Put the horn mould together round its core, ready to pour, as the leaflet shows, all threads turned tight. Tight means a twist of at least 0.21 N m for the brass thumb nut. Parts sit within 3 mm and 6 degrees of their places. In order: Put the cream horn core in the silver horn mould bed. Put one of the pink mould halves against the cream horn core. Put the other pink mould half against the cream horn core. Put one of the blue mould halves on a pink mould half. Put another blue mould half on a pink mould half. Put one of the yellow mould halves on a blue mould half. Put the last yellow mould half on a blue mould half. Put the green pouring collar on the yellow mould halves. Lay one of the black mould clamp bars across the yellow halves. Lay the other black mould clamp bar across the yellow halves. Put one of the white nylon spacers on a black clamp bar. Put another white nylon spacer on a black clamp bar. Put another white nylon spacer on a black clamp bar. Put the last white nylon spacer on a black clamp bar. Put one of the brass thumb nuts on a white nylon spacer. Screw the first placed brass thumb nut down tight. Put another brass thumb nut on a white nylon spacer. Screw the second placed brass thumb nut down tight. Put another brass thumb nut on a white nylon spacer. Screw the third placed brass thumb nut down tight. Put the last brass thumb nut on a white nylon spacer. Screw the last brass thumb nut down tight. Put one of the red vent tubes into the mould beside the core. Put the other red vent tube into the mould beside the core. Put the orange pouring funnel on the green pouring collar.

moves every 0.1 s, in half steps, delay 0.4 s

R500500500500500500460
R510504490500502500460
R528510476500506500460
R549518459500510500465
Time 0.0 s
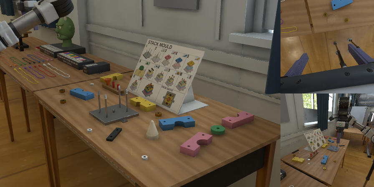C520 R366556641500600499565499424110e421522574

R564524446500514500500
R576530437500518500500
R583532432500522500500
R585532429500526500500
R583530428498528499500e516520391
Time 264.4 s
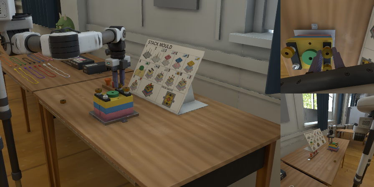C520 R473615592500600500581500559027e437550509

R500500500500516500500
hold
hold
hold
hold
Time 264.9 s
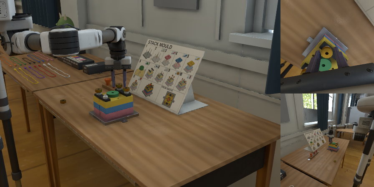C520 R473615592500600499600500496037e438548509

R500500500500454500500
R500500500500408500500e500510500
R500500500500388500500
R500498500500386500500
R500498500499386502500e501510498
R499500502499386502500
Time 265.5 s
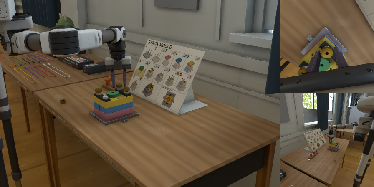C520 R473615592500600499598500518037e437549509

R499502502500386500500
R500502500500386500500
R500500500500386500500
R500500500500386500500e500508500
R500500500500386500500
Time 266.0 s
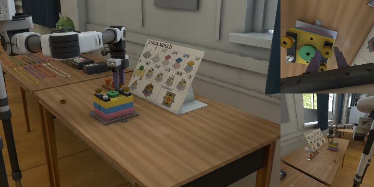C520 R473615592500600500525500597037e438552509

R500500500500386500500
R500500500500386500500
R500500500499386502500e503508502
R500500500499386502500
R500500500500384500500
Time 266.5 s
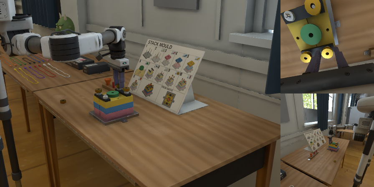C520 R473615592500600500436500577037e437553509

R500500500500386500500
R500500500500386500500e500506500
R500500500500386500500
R501500498500386500500
R500498500499386502500
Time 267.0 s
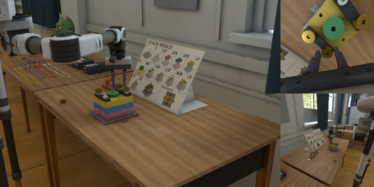C520 R473615592500600500404499474037e438555509

R500500500499386502500e503510502
R500500500499386502500
R500502500500388500463
R500502500500402500500
R500500500500424500500
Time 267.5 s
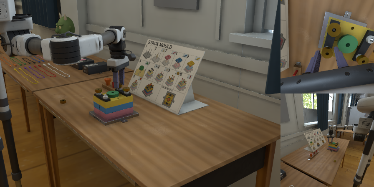C520 R473614592499600499474499403037e438556509

R500498500500456500500
hold
hold
hold
hold
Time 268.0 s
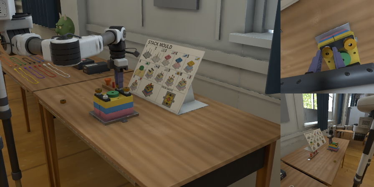C520 R473615592500600499548500412029e438557509

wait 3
R501498498
hold
hold
R501498498500546500500
R501498498500592500500e500502500
R501498498500614500500
R501498498500616500500
R501498498500616500500
R501498498498616499500
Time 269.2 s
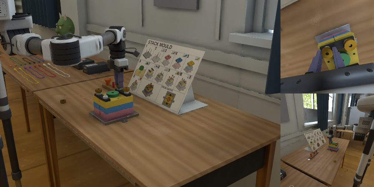C520 R473615592500600499529500404029e438557509

R501498498498616499500
R501498498498616499500e498498496
R501498498500616500500
R501498498500616500500
R501498498498616499500
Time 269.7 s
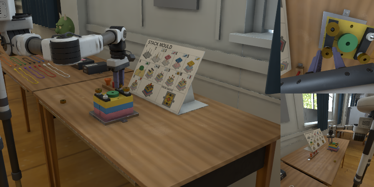C520 R473615592499600499432499426029e438555509

R501498498498616499500
R501498498498616499500e500498500
R501498498500616497500
R501498498500616497500
R501498498500614500500
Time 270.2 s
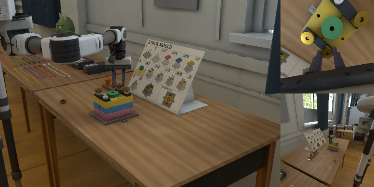C520 R473615592499600500402499521029e438554509

R501498498500614500500
R501498498500616500500
R501498498498616499500
R501498498498616499500e500492500
R501498498498616499500
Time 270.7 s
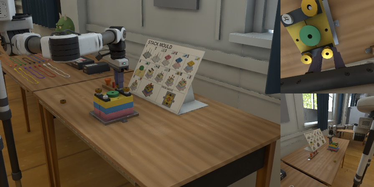C520 R473615592499600500469500595028e437553509

R501498498500616500500
R501498498500614500500
R501498498498612499510
R501498498498598499509e500492500
R501498498500578500500
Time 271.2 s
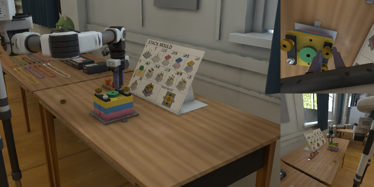C520 R473615592500600500558500581028e437551509

R501498498500546500500
R500498500
hold
hold
hold
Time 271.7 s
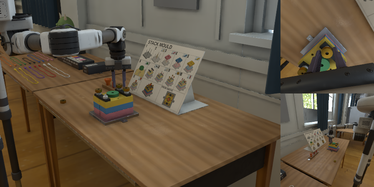C520 R473615592500600500600500499037e437548509

hold
hold
hold
R500502500
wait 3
R500500500500458500500
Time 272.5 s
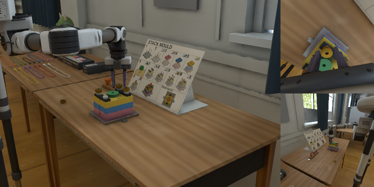C520 R473615592500600499600500496037e437548510

R500500500500414500500
R500500500500396500500
R500500500500394500500e502514501
R500500500500394500500
R500500500500394500500
R500500500499394502500
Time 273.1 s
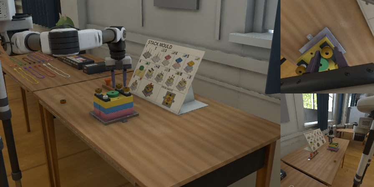C520 R473615592500600500594500535037e437549509

R499500502499394502500
R499500502500394500500
R500500500500394500500e498510496
R500500500500394500500
R500500500500394500500
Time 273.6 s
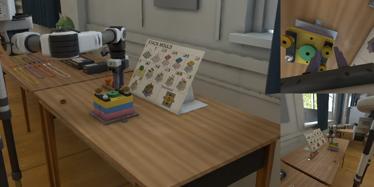C520 R473615592500600500533500594037e438551509

R500500500499394502500
R498500499499394502500
R500500500500394500500
R500500500500394500500e498510496
R500500500500394500500
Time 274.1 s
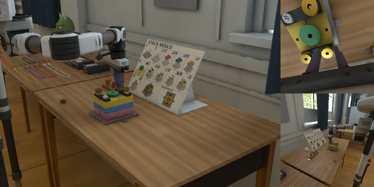C520 R473615592500600500434500575037e438553509

R500500500499394502500
R501500498499394502500
R500500500500394500500
R500500500500396500500
R500500500500396500500
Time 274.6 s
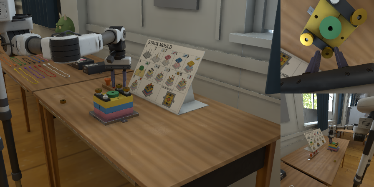C520 R473615592500600499400500497037e438554509

R500500500499394502500e502508501
R500500500499396502463
R500500500499408502500
R500500500500426500500
R500500500500456500500
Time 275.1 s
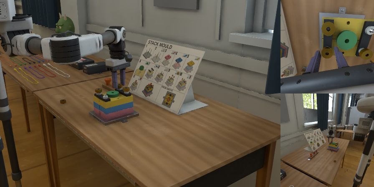C520 R473615592500600499453499412037e438555509

hold
hold
R501500498500500500500
hold
hold
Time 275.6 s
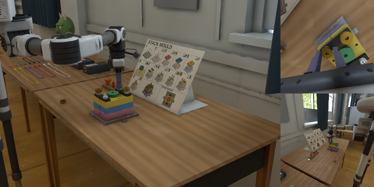C520 R473615592500600499515499401029e438556509

R501500498500546500500
R501500498500592500500
R501500498501612498500e498500499
R500500500501614498500
R500500500501614498500
R500500500501612498500
R500500500500612497500e498500496
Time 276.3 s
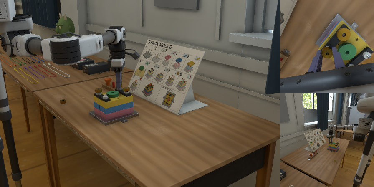C520 R473615592500600499474499403028e438555509

R500500500500612497500
R500500500500612497500
R500500500500614497500
R500500500500614497500
R501500498500612497500
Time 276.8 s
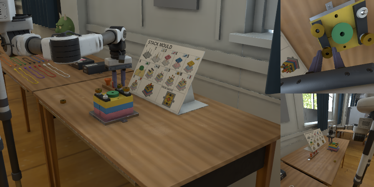C520 R473615592499600499404499472027e438555509

R501500498500612497500e498498499
R501500498500612497500
R501500498500612497500
R503500500498612496500
R501500498498614496500e502494504
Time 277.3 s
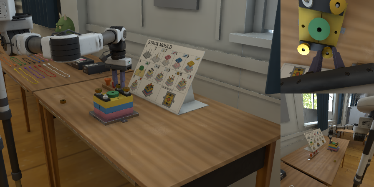C520 R473615592499600499420499560027e438553509

R501500498500614497500
R501500498498612499500
R501500498498610499500
R501500498498598499500
R501500498498582499500
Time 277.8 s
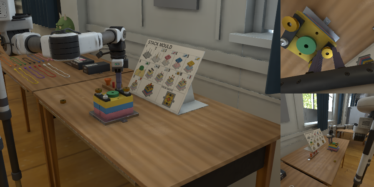C520 R473615592500600500520500598027e438552509

R501500498498562499500e502500501
R501500498498546499500
R501500498498524499500
R501500498498508499500
hold
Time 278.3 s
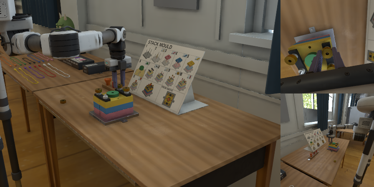C520 R473615593499600500588501548027e438551509

hold
R501500498498524499500
R501500498498546499500
R501500498498548499500
R501500498498538499500
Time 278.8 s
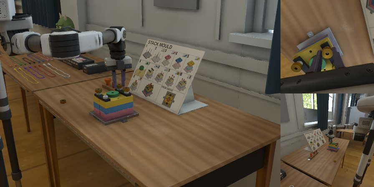C520 R473615593499600500594501534027e438551509

R501500498498522499500
hold
hold
R501500498500504500510
R501500498500504500509
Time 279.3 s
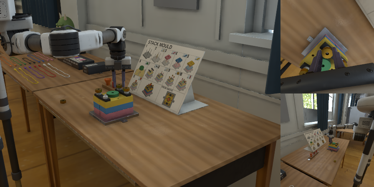C520 R473615593499600499600501503027e438550510

R501500498498502499500
hold
hold
hold
hold
R499490502500498500500
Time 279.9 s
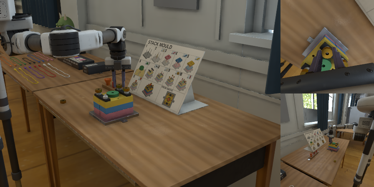C520 R473615592500600499600500501031e438550510

R498476503502496501500
R491458508502488501500
R482452514500478500500
R466476527500454500500
R455506536500430500515
R452520539500418500500e519522517
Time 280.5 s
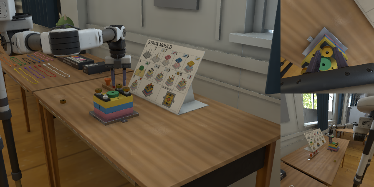C520 R473612593499600499600501503036e438547510

R456520537500416500500e521522521
R460518532500416500500e520522520
R462516529500416500500
R464516528500416500500
R465516529500416500500
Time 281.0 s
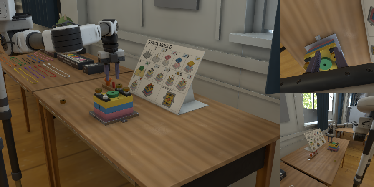C520 R463609600500600499584500554037e441549513

R466514527497416500500
R466514527497416500500
R468514526500418500500
R468514526502418501500e515518519
R468514526500416500500e517514523
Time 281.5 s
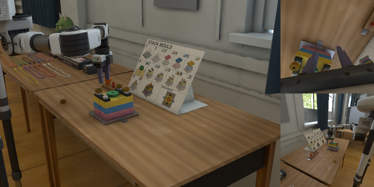C520 R453614608501600499522500597051e446552519

R468514526500416500500e518514526
R468514526499416502500
R468516526499416502500
R466516527500416500500
R465516529500416500500
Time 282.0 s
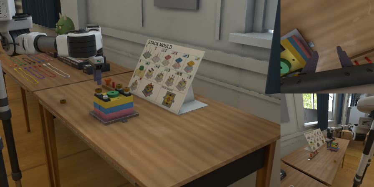C520 R444617615501600500448501585051e451555525

R462516529500416500500
R462518529500418500500
R461522531499418502500e522516547
R459524534499418502500
R460524532500426500500
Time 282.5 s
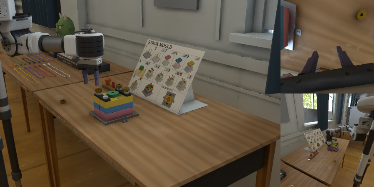C520 R435621622501600500403501525051e456556535

R464524528500438500500
R473524522500454500500
R483520515500470500500
R491512505502486501500
R496504502502496501500
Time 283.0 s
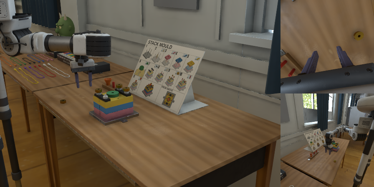C520 R425627630501600500411500455051e461559549

hold
hold
B496499500
B484495500
B469489500
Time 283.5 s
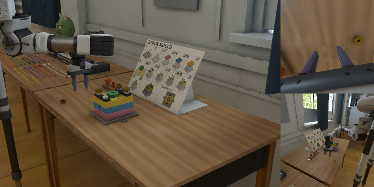C520 R421631632500600500421500439051e462560552

B457485499
B453484499
B458486499
B470490500
hold
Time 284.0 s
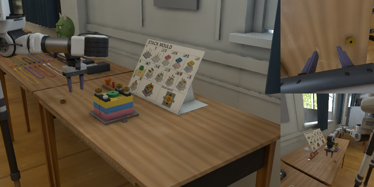C520 R412631626500600500421500439051e453560545

hold
hold
hold
hold
hold
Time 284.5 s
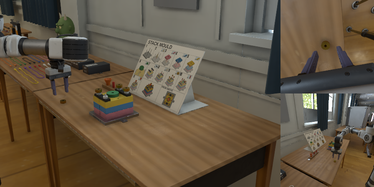C520 R400631618500600500421500439051e441560537

hold
R501522498
R501542498
R501548498
R501542498
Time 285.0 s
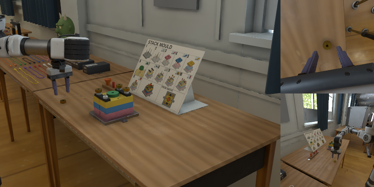C520 R401631618500600500421500439051e442560538

R500532500
R500520500
hold
hold
R500500500498500499460
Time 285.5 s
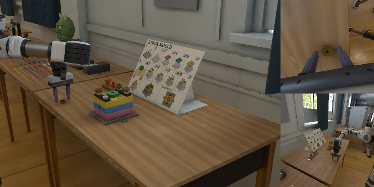C520 R401641618500600500421500439051e441565538

R500500500498500499460
R500500500500500500460
hold
R501500498500500500460
R500500500500500500466
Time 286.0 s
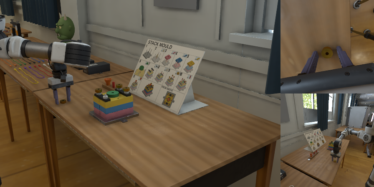C520 R401642618500600500421500439051e441566539

hold
hold
hold
hold
hold
hold
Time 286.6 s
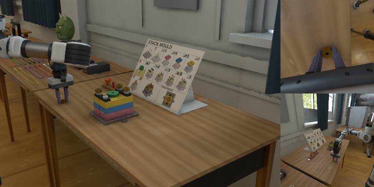C520 R401642618500600500421500439028e441566539

R500488500
R502474497500498500500
R514450478500486500500
R529430459500472500500
R542424442500460500500e467444412
R550428432499452502500
R553432428499446502500
R556434427498440499500
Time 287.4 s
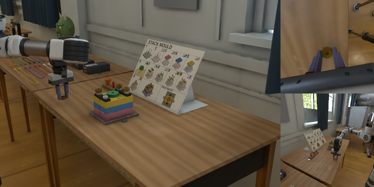C520 R404633614500600500427500431028e440558532

R559440427498434499500
R565446426499432502500
R573454428499432502500
R581460431498432499500
R587472436498432499500
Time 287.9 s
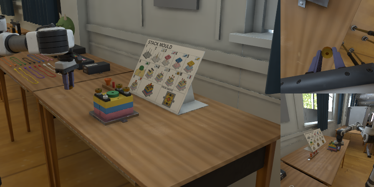C520 R418615595500600500470500405028e425546505

R592482440500434500500
R597492443500440500500
R598500449498446499500
R589506457498456499500
R574512466498466499500
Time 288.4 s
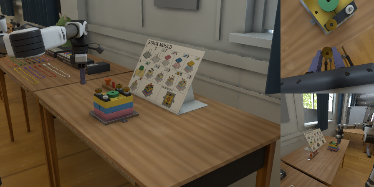C520 R440606578499600500530501405028e412547491

R551516476498478499500
R531518486500486497500
R515512494
hold
hold
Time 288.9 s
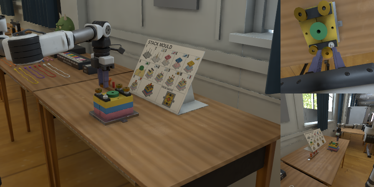C520 R460607568499600500561501421028e412550491

hold
hold
R492506497500500503500
R485512493
R486514495
R492512497502500501500
